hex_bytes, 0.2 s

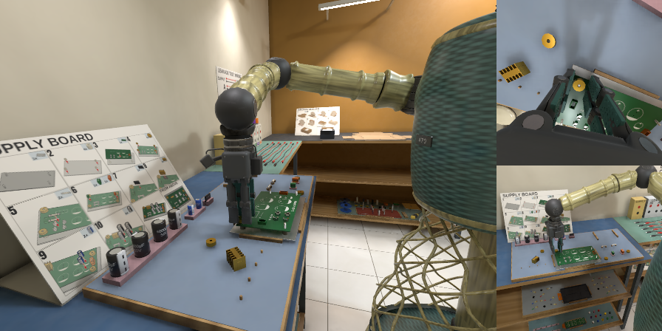R -26 232 495, 0 100 0, 22 0 98, 27. Base. Camera 300, -1 24 97, 100 5 0

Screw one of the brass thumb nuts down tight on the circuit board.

8038048027FC7FF307C18800800800
